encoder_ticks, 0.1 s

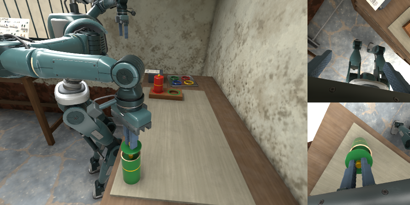R joints 86 135 -87 102 -88 90 -51, 81 -643 994, -1 0 -100, -30 95 0, 12. L joints 127 48 -93 123 -56 97 -104, 313 163 1160, 0 0 -100, 0 -100 0, 110. Torso joints 413. Base. Camera -18 -962 1321, 40 76 -51, 90 -44 4
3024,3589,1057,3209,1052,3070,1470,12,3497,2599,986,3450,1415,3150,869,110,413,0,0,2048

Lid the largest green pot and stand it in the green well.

3027,3593,1045,3217,1048,3060,1473,0,3497,2599,986,3450,1415,3150,869,110,413,0,0,2048
